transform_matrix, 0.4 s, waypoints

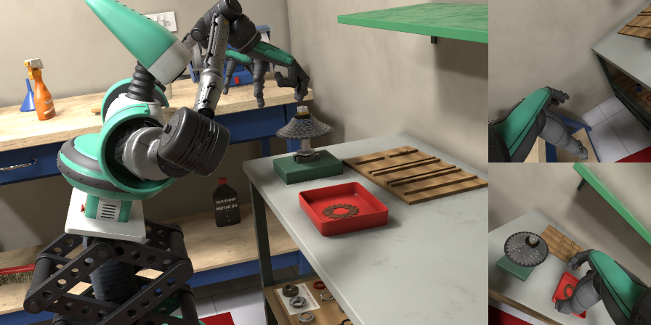R 421 -232 1055, 1 1 -100, 100 -2 1, 70, tips 15 4 125, 24 89 125, 7 89 126, -9 40 66, -21 39 59. L 452 297 985, 0 -1 -100, -100 0 0, 96, tips 15 12 123, 21 -106 124, 4 -106 125, -13 -107 122, -28 -104 102. Base. Camera 108 -1364 1315, 18 93 -32, 97 -22 -12
right matrix: 0.018 1.000 0.009 0.421 1.000 -0.018 0.005 -0.232 0.005 0.009 -1.000 1.055; gripper: 0.070; thumb: 0.015 0.004 0.125; index: 0.024 0.089 0.125; middle: 0.007 0.089 0.126; ring: -0.009 0.040 0.066; little: -0.021 0.039 0.059
left matrix: 0.001 -1.000 0.001 0.452 -1.000 -0.001 -0.008 0.297 0.008 -0.001 -1.000 0.985; gripper: 0.096; thumb: 0.015 0.012 0.123; index: 0.021 -0.106 0.124; middle: 0.004 -0.106 0.125; ring: -0.013 -0.107 0.122; little: -0.028 -0.104 0.102
base: 0.000 0.000 0.000

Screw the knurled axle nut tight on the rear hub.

right matrix: 0.004 1.000 0.003 0.418 1.000 -0.004 0.003 -0.236 0.003 0.003 -1.000 1.056; thumb: 0.015 0.005 0.124
left matrix: 0.001 -1.000 0.001 0.453 -1.000 -0.001 -0.007 0.298 0.007 -0.001 -1.000 0.985
base: 0.000 0.000 -0.001
